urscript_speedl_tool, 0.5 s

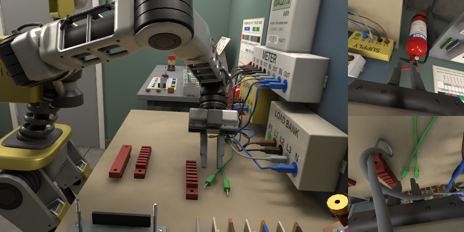R 97 287 529, -3 81 -59, 100 0 -4, 23. L 129 68 1098, 64 77 -2, 3 0 100, 22. Base. Camera 334, 1 32 95, 100 -4 0

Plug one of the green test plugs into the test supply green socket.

speedl(in_tool([0.024, 0.000, 0.030, 0.00, 0.00, 0.00]), a=5) # right
rq_move(186) # right
speedl(in_tool([0.000, 0.000, 0.000, 0.00, 0.00, 0.00]), a=5) # left
rq_move(205) # left
set_base([0.000, 0.000, 0.000])
